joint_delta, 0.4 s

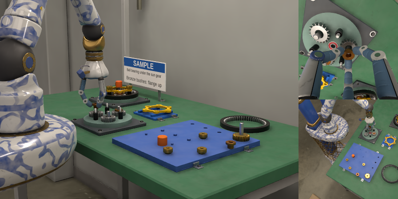R joints -26 26 2 115 -2 39 -57, 425 193 893, 0 0 -100, 6 100 0, 22, tips 0 -18 146, 17 10 146, -17 10 146. Torso joints 528. Base. Camera -350 -1003 1223, 63 74 -22, 76 -65 0

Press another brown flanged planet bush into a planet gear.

R500512500504499483501485t500512495i486492493m516490491 B500500500
